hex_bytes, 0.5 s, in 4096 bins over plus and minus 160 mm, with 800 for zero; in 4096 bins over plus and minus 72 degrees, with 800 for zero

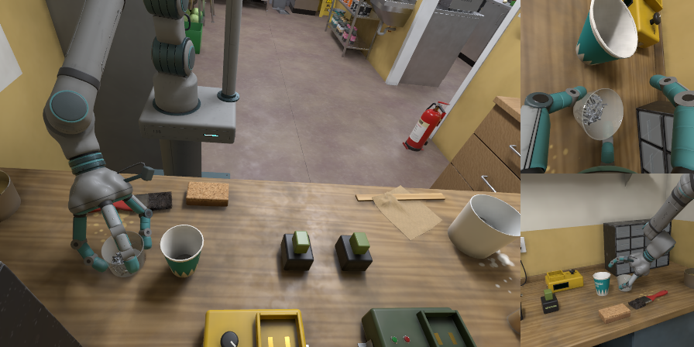R -205 558 314, 42 72 -56, -48 -35 -81, 110, tips 0 -52 179, 80 46 179, -43 26 180. Camera 609, 9 68 72, 99 -13 0

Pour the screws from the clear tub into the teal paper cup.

90787F6F280C80E84D7C28008247F680D807800800800800
